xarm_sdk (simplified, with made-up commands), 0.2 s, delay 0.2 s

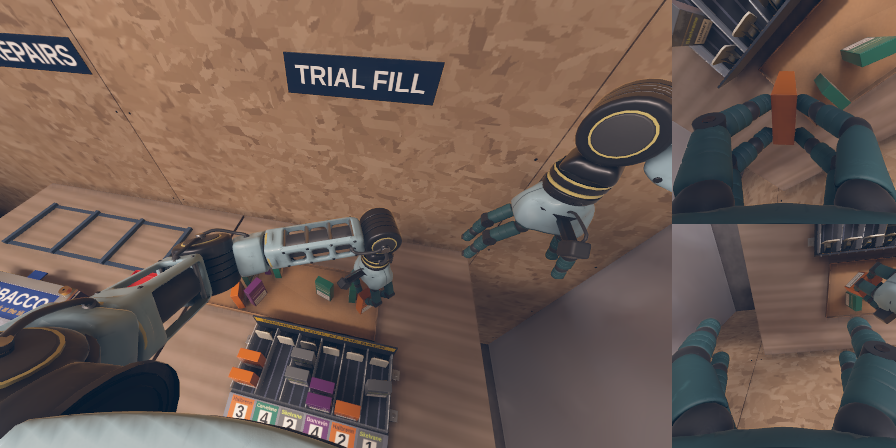R 441 -182 443, 0 0 -100, 0 100 0, 112, tips 19 -66 131, 19 66 131, -19 66 131, -19 -66 131. L 425 28 208, -3 -3 -100, 64 77 -4, 17, tips 19 17 131, 19 -17 130, -19 -17 130, -19 17 130. Base. Head 17 49. Camera 129 22 785, 63 20 -75, 30 -95 0
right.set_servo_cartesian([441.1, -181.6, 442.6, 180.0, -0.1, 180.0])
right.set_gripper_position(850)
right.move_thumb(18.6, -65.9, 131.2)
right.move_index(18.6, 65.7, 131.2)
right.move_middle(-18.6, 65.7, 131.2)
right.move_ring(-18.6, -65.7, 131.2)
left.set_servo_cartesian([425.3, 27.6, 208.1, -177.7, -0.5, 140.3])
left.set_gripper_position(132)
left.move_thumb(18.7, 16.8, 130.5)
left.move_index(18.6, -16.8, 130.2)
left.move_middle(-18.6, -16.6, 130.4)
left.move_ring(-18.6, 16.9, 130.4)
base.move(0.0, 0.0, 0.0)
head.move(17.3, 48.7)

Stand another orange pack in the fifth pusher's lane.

right.set_servo_cartesian([441.2, -181.6, 442.6, 180.0, -0.1, 180.0])
left.set_servo_cartesian([359.9, 26.3, 205.4, -175.4, -1.0, 119.4])
left.set_gripper_position(19)
left.move_thumb(18.7, 11.8, 128.8)
left.move_index(18.6, -7.0, 126.9)
left.move_middle(-18.6, -7.1, 127.1)
left.move_ring(-18.6, 7.2, 126.9)
base.move(0.1, 0.0, 0.0)
